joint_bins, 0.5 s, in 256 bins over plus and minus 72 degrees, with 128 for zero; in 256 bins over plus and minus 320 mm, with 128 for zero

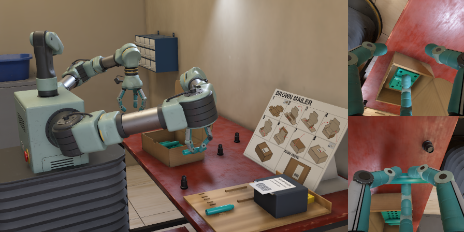R joints 107 41 -94 109 -114 114 61, 461 -190 125, 0 -1 -100, -85 52 -1, 17, tips 0 -17 145, 13 5 144, -17 11 146. L joints 105 57 -82 108 -127 136 59, 440 310 170, 0 0 -100, 55 83 0, 67, tips 0 41 144, 36 -20 144, -36 -20 144. Torso joints 181. Base. Camera -209 -1326 604, 44 86 -26, 88 -47 -3

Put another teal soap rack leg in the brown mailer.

124 90 131 101 128 126 138 2 128 129 127 127 127 127 130 127 127 128 128 128 128 128 128 128 119 128 128 128 128 128 128 128 128 128 128 128 128 128
